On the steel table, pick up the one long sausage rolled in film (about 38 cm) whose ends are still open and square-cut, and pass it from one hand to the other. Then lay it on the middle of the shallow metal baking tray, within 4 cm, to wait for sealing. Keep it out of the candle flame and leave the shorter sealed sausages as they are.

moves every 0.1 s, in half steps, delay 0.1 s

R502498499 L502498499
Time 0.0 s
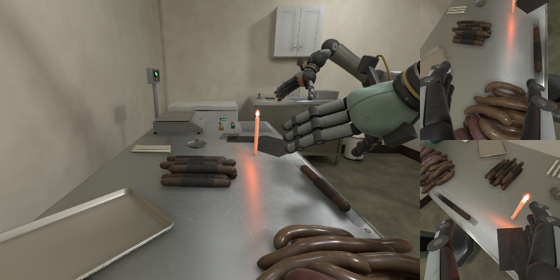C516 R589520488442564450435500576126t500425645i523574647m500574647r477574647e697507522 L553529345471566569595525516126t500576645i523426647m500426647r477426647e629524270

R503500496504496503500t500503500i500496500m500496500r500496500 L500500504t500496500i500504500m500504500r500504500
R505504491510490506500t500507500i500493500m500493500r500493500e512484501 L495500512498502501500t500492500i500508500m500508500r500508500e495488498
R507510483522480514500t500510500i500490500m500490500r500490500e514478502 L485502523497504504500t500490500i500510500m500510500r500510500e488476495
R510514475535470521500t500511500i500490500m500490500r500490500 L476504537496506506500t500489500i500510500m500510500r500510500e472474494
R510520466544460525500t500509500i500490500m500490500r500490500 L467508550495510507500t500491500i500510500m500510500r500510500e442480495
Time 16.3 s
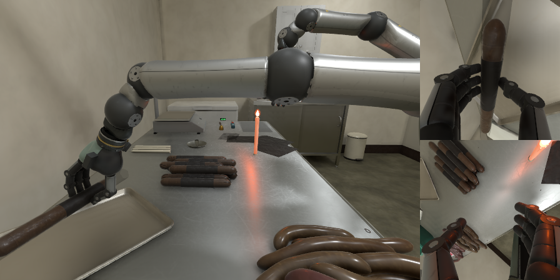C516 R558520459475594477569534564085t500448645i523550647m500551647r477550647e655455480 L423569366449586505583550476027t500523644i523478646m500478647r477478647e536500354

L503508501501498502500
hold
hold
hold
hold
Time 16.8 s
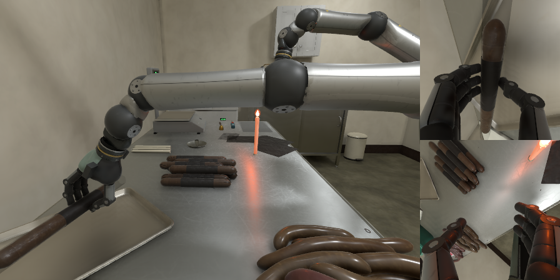C516 R558520460475594477569534564085t500448645i523550647m500551647r477550647e655455480 L422572366448585505583551478027t500523644i523478646m500478647r477478647e535504357

hold
L511494499
L513492498
hold
hold
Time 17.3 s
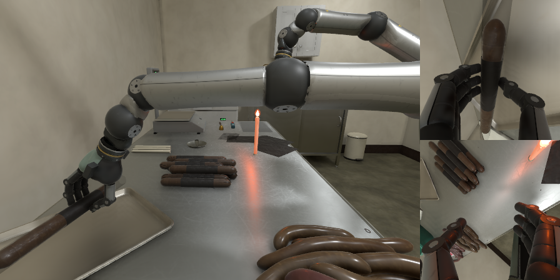C516 R558520459475594477569534564085t500448645i523550647m500551647r477550647e655455480 L423572366448585505583551478027t500523644i523478646m500478647r477478647e536503355

hold
L509504500
L511512499500502500500
L511526495502502499500
L510536493504502500500
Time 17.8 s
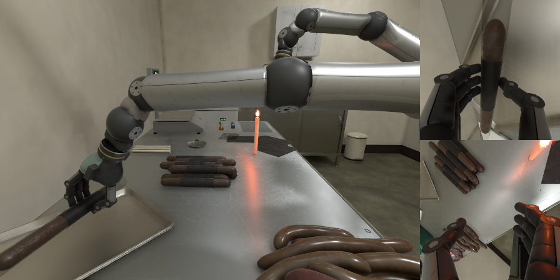C516 R558520459475594477569534564085t500448645i523550647m500551647r477550647e655455480 L423574366448586505583551478027t500523644i523478646m500478647r477478647e536503353

L511536495t500470486m500519493
L510526497502502499500
L508514498
L509504500
L507498501
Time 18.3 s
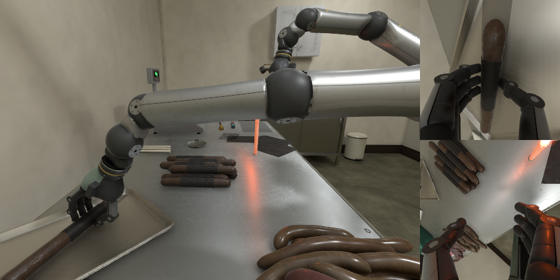C516 R558520459475594477569534564085t500448645i523550647m500551647r477550647e655455480 L424583364450586508583551478027t500523644i523478646m500478646r477478647e535508352

hold
hold
hold
L509498500
L509502500
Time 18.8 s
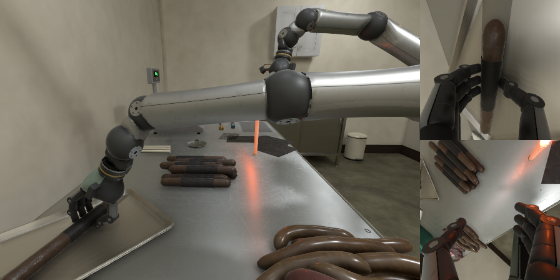C516 R558520459475594477569534564085t500448645i523550647m500551647r477550647e655455480 L423583365449586508583551478027t500523644i523478646m500478646r477478647e535509353

L508504498
L506496499
hold
hold
L509496500
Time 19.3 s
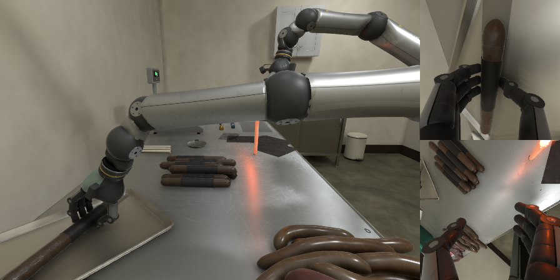C516 R558520459475594477569534564085t500448645i523550647m500551647r477550647e655456480 L423583365449586508583551478027t500523644i523478646m500478646r477478647e535509353

hold
hold
Lt500474489i500516495m500516495r500517494
L508494498t500489496i500507498m500507498r500507498
Lt500501500i500500501m500499500r500499500
Li500499500
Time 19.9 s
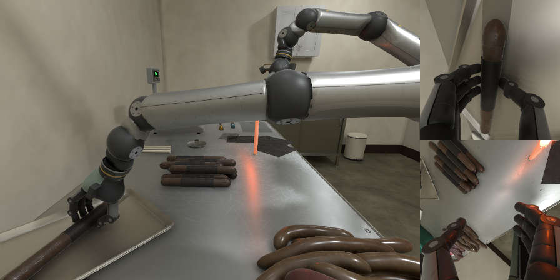C516 R558520459475594477569534564085t500448645i523550647m500551647r477550647e655455480 L424583365450586508583551478028t500523644i523478646m500478647r477478647e536508352

Li500499500m500499500r500499500
L509494500t500501500i500499499m500499500r500499500
L509492500t500502500i500498500m500498500r500498500
L511490499501500502500t500506500i500494500m500494500r500494500
L513486498t500510500i500491500m500491500r500491500
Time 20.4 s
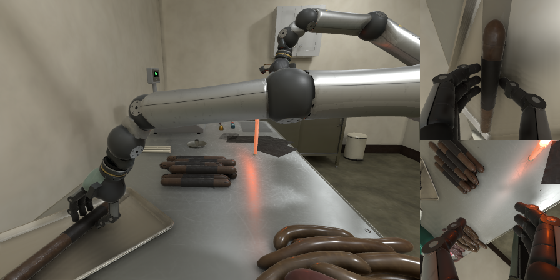C516 R558520459475594477569534564085t500448645i523550647m500551647r477550647e655455480 L424583364449586508583551478032t500525644i523476647m500476647r477476647e536508350

L516480497t500512501i500489500m500489500r500489500
L523468497t500513501i500489500m500488500r500488500
L533456495t500513500i500488500m500488500r500488500
L543442497t500513500i500488500m500488500r500488500
L553436494t500511500i500490500m500490500r500490500
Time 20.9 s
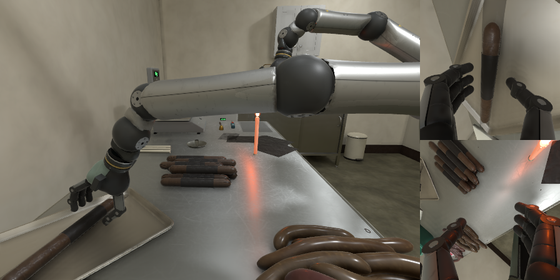C516 R558520459475594476569534564085t500448645i523550647m500551647r477550647e655455480 L428576364449585508583552478061t500540645i523462647m500461647r477461647e537502339

L561432497
L564434498
L559440498
L552450497
L539462498
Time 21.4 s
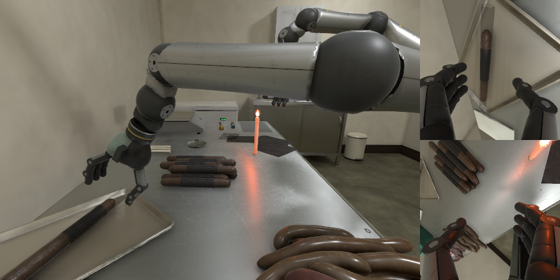C516 R558520459475594477569534564085t500448645i523550647m500551647r477550647e655456480 L443560363448585509582552478081t500550645i523452647m500452647r477452647e544498320

L524476499
L512488501
hold
hold
hold
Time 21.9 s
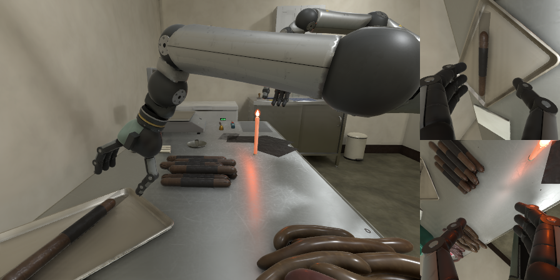C516 R558520459475594477569534564085t500448645i523550647m500551647r477550647e655456480 L448554363449586509583552478081t500550645i523452647m500452647r477452647e546498316

L504496500
hold
hold
hold
hold
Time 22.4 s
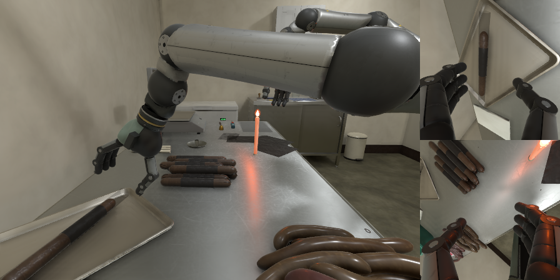C516 R558520459475594477569534564085t500448645i523550647m500551647r477550647e655456480 L449554363449586509583551478081t500550645i523452647m500452647r477452647e545498316

hold
hold
hold
hold
hold
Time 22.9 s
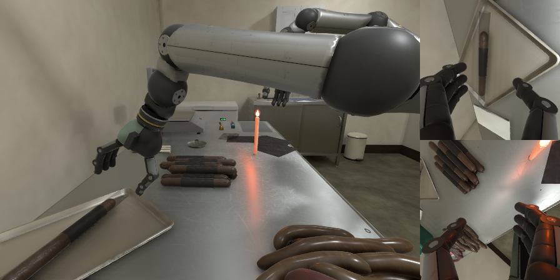C516 R558520459475594477569534564085t500448645i523550647m500551647r477550647e655456480 L449554363449586509583551478081t500550645i523452647m500452647r477452647e545498316

hold
hold
hold
hold
hold
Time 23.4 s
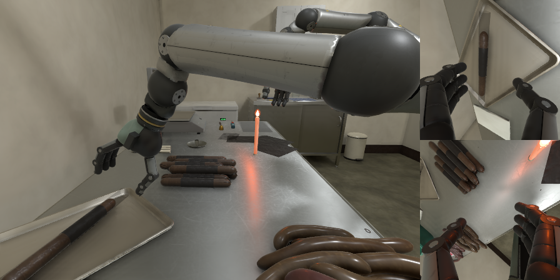C516 R558520459475594477569534564085t500448645i523550647m500551647r477550647e655456480 L449554363449586509583551478081t500550645i523452647m500452647r477452647e545498316

done
